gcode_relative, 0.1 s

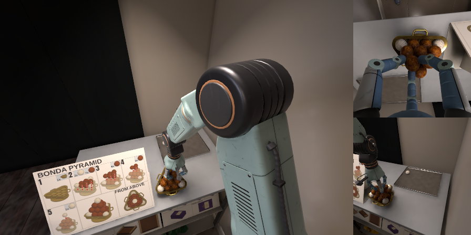R 384 8 121, 0 0 -100, 70 71 0, 29, tips 0 -23 146, 19 11 146, -20 10 146. Base. Camera 49 170 739, 72 -37 -59, -46 -89 0

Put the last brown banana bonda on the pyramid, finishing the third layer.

G91 G1 X0.0 Y0.0 Z0.0 A0.0 B0.0 C0.0 S14.1
